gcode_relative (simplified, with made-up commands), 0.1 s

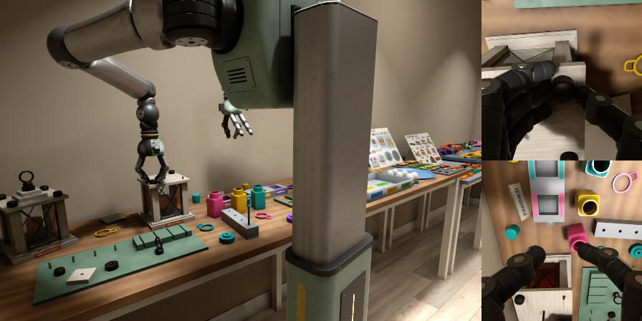R 478 -198 324, -1 0 -100, -100 7 1, 29, tips 0 -24 145, 23 102 129, 0 23 146, -23 101 131. L 517 148 188, 0 0 -100, 26 97 0, 20, tips 0 21 145, 23 -15 146, 0 -17 147, -23 -16 146. Base. Camera -416 543 426, 74 -65 -18, -66 -75 -2

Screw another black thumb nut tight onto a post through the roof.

T1 G91 G1 X0.0 Y0.5 Z0.1 A0.0 B0.0 C0.0 S29.8
T2 G91 G1 X0.0 Y0.9 Z-0.7 A0.0 B0.0 C-6.5 S2.2
T2 M100 (thumb) 0.0 0.5 1.5
T2 M100 (index) 0.0 -0.6 1.2
T2 M100 (ring) 0.0 -1.3 0.8
